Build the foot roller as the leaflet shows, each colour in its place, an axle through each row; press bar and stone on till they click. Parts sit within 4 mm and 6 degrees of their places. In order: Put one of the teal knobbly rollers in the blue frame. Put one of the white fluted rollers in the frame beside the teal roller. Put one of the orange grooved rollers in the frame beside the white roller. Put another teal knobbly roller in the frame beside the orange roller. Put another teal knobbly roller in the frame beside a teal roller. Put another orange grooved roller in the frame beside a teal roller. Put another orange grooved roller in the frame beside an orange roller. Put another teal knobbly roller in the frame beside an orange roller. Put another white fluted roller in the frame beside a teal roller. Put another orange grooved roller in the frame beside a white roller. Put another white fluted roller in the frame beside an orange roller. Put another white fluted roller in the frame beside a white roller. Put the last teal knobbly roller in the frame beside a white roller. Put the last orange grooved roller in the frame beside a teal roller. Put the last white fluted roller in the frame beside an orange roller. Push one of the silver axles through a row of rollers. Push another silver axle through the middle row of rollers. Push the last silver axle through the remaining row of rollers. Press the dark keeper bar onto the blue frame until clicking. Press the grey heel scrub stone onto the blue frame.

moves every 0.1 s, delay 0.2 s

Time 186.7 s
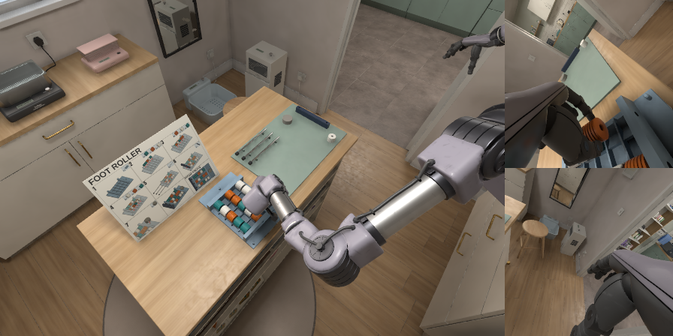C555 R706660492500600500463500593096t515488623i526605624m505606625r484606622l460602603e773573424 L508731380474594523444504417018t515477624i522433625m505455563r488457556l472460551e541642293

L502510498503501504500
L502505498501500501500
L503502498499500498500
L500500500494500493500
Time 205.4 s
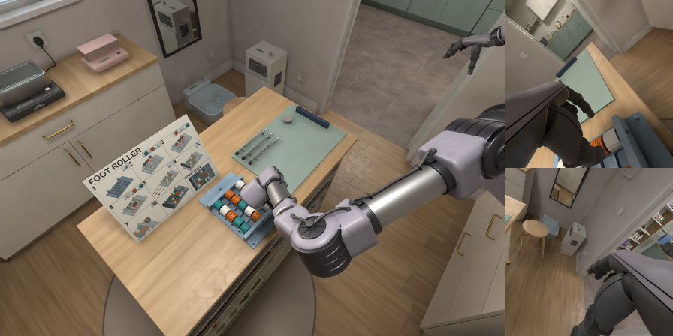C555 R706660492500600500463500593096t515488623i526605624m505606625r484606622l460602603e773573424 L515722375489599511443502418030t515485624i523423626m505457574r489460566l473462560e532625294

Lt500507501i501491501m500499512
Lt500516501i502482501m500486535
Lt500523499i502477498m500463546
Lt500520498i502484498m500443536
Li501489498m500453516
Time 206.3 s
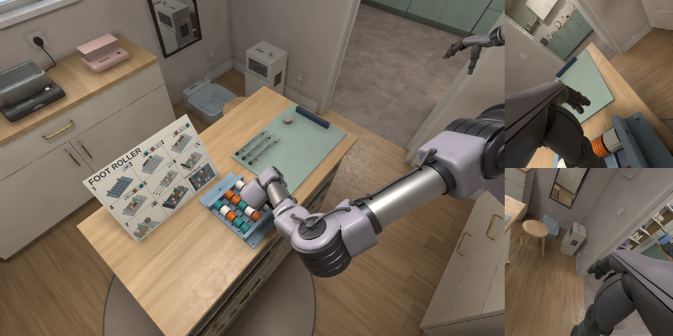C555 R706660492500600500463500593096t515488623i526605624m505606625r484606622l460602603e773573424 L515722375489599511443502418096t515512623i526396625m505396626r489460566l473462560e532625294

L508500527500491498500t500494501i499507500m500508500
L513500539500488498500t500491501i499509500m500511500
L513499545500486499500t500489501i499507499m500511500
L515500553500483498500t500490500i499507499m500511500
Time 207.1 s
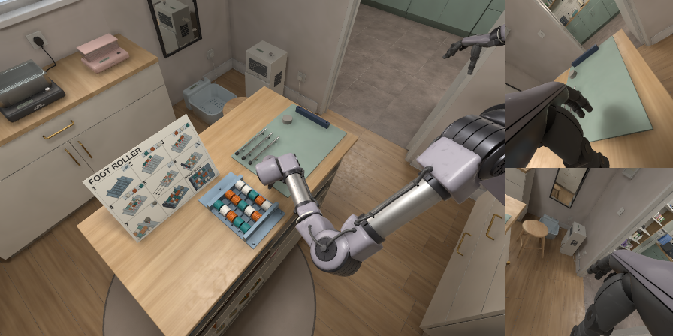C555 R706660492500600500463500593096t515488623i526605624m505606625r484606622l460602603e773573424 L523722403491599507472504404068t515497624i524413625m505414625r489460566l473462560e555665308

L518500562500480498500t500490500i499511500m500511500
L518501562499480498500t500490500i499511500m500511500
L518501561499481498500t500489500i499511500m500505500
L518502561499481498500t500489500i500505500m500505500
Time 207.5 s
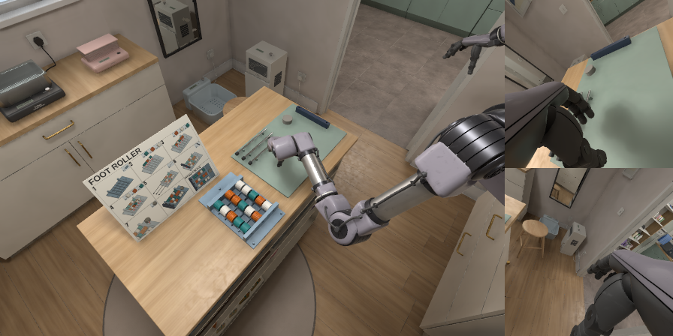C555 R706660492500600500463500593096t515488623i526605624m505606625r484606622l460602603e773573424 L530722428494600504500504400044t515487625i523427625m505429625r489460566l473462560e574679337

L517504559499481498500t500489500i500504500m500504500
L515508554500482499500t500499499i500503499m500503499
L515511550500483499500t501495499i500505499m500505499r500499499l500500498
L513514543499486499500t500497500i500499500m500501500r500500501l500501500
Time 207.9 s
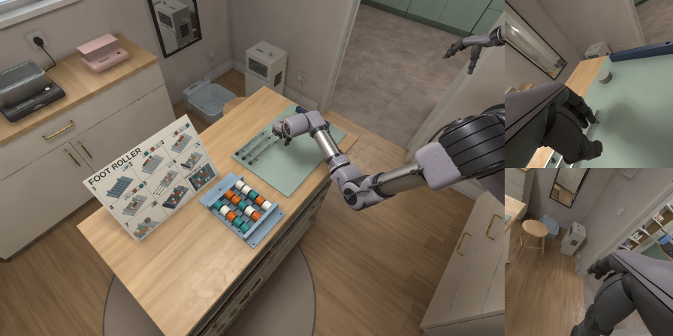C555 R706660492500600500463500593096t515488623i526605624m505606625r484606622l460602603e773573424 L537723453498600501528501404024t515474625i522435625m505435625r489460566l473462560e587677363

L511515537500488499500t500498500i500499500r500500501
L509514530500489499500t500495499i500501500m500501500r500500499l500500499
L508513525500491499500t500499500i500499500m500499500r500499500l500499500
L504508515500495500500r500500501l500500501
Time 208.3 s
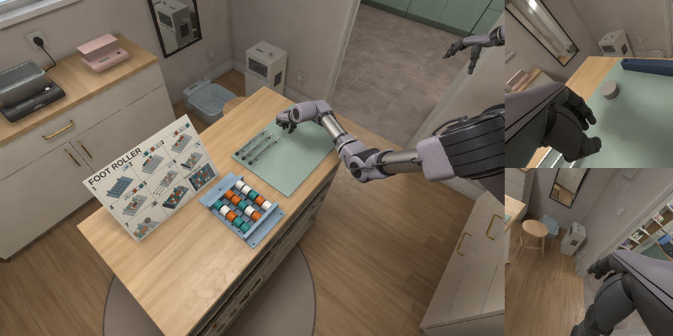C555 R706660492500600500463500593096t515488623i526605624m505606625r484606622l460602603e773573424 L542728470500600500546500411020t515472624i522437625m505437625r489460566l473463559e592669380

Lr500500501l500500501
hold
hold
hold
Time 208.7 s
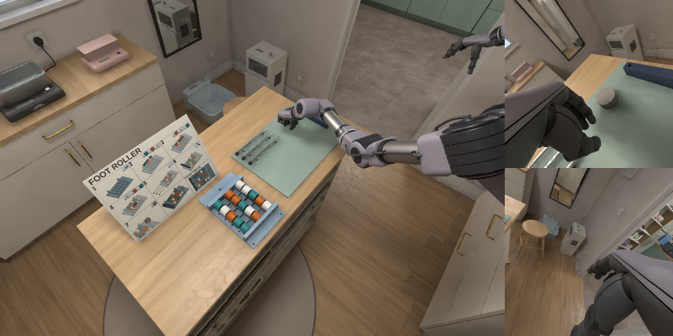C555 R706660492500600500463500593096t515488623i526605624m505606625r484606622l460602603e773573424 L543731475500600500552500415019t515470624i522436625m505437625r489460566l473462560e592666384

hold
L500501499
hold
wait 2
B503500505
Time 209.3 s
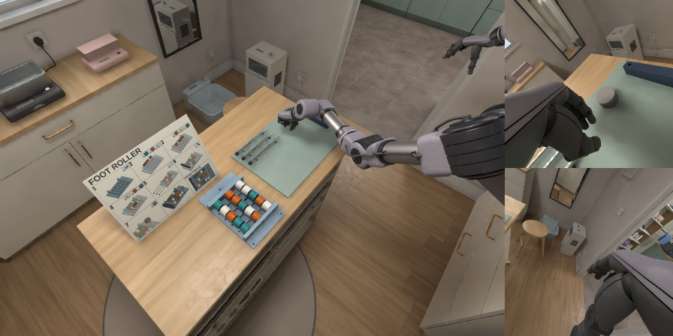C555 R706660492500600500463500593096t515488623i526605624m505606625r484606622l460602603e773573424 L543731475500600500552500414020t515471624i522436625m505437625r489460566l473462559e592667384

B510501517
B521502535
L498499501 B531503551
B538504563
B540504566
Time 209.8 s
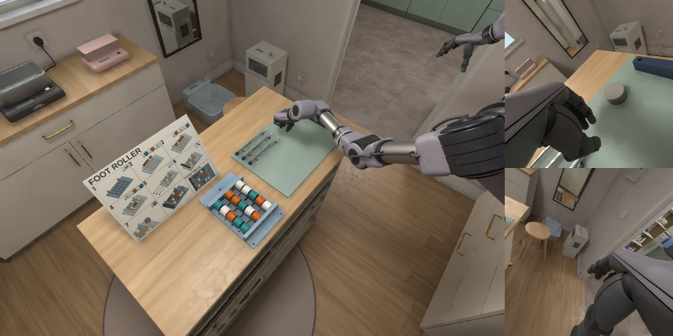C555 R694660499500600500457500590096t515488623i526605624m505606625r484606622l460602603e762573441 L533731472500600500557500418020t515471624i522436625m505437625r489460566l473462559e585667384

B538504563
B533503554
B523502538
B512501521
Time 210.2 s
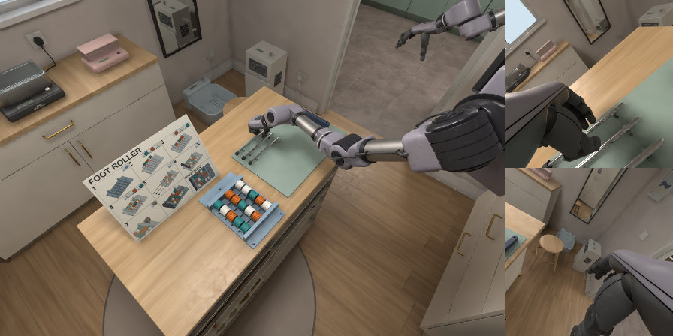C555 R656659517500600500441500581096t515488623i526605624m505606625r484606622l460602603e736572471 L503731461500600500571500430020t515471624i522436625m505436625r489460566l473462559e571667384

hold
hold
hold
L499499500
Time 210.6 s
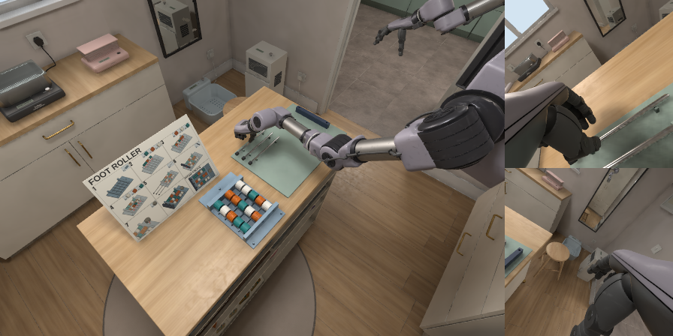C555 R645660520500600500437500578096t515488623i526605624m505606625r484606622l460602603e730573476 L495731456501600500575500434020t515471624i522436625m505436625r489460566l473462559e569667383

hold
hold
L500507501
L499514502
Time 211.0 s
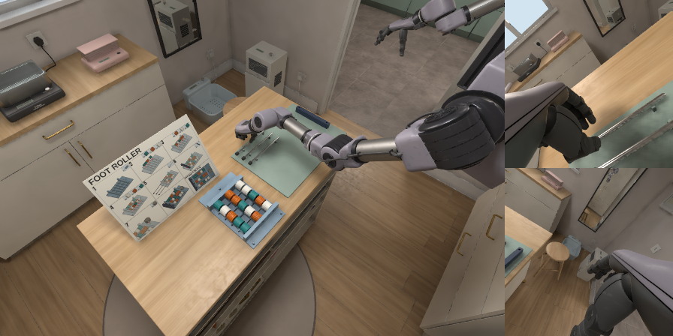C555 R645660520500600500437500578096t515488623i526605624m505606625r484606622l460602603e730573476 L495731456500600500575500434020t515471624i522436625m505436625r489460566l473462559e569667383

L499517502
L499515501
L500514500
L500511500
